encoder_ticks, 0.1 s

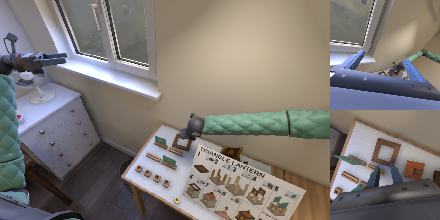R joints 80 22 -114 102 -130 54 71, 719 80 135, 34 20 -92, 47 -88 -2, 30. L joints 5 40 45 115 -72 79 -25, 585 608 608, 70 -71 -7, -69 -70 19, 110. Torso joints 902. Base. Camera 143 32 867, 70 23 -67, 31 -95 0
2959,2297,751,3213,566,2662,2854,30,2100,2498,2563,3358,1228,2945,1767,110,902,0,0,2048

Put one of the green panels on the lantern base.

2970,2280,736,3203,585,2607,2763,30,2100,2498,2563,3358,1228,2945,1768,110,901,0,0,2048
